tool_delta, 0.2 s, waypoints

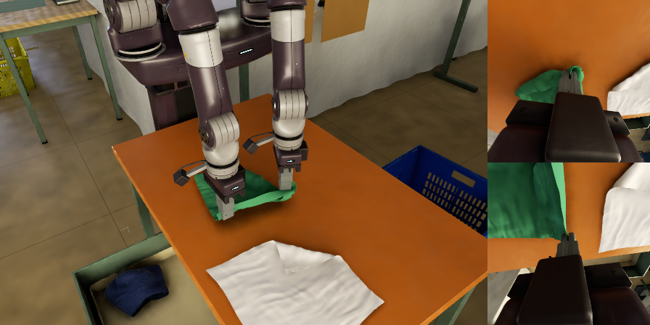R -58 618 607, 0 100 0, 53 0 -85, 2. L 83 621 702, -1 100 1, 9 1 -100, 2. Base. Camera 1481, -2 62 79, 100 3 0

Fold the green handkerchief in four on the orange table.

R499526527499500500501 L513522528499501500501 B500500500
